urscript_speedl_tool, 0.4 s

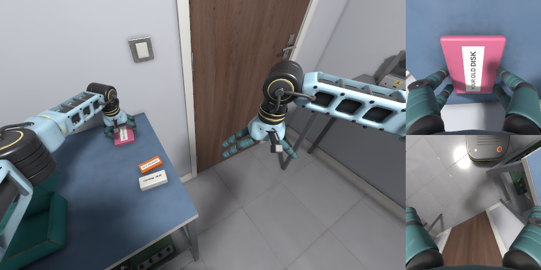R 157 380 305, 0 100 0, -100 0 2, 112, tips 19 -95 113, 19 94 113, -19 94 113, -19 -93 114. L -355 511 537, -9 97 22, -92 0 -38, 75, tips 19 45 131, 19 -46 131, -19 -45 132, -19 45 132. Base. Head 0 45. Camera 1380, 0 71 71, 100 0 0

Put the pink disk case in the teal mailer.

speedl(in_tool([-0.001, 0.001, 0.000, 0.00, 0.00, 0.00]), a=5) # right
rq_move(0) # right
set_thumb([0.000, 0.000, 0.000]) # right
set_index([0.000, 0.000, 0.000]) # right
set_middle([0.000, 0.000, 0.000]) # right
set_ring([0.000, 0.000, 0.000]) # right
speedl(in_tool([-0.021, 0.000, -0.095, 0.00, 0.00, 0.00]), a=5) # left
rq_move(119) # left
set_thumb([0.000, 0.000, 0.000]) # left
set_index([0.000, 0.000, 0.000]) # left
set_middle([0.000, -0.003, 0.001]) # left
set_ring([0.000, 0.000, 0.000]) # left
set_base([0.000, 0.000, 0.000])
set_head([0.00, 0.00])
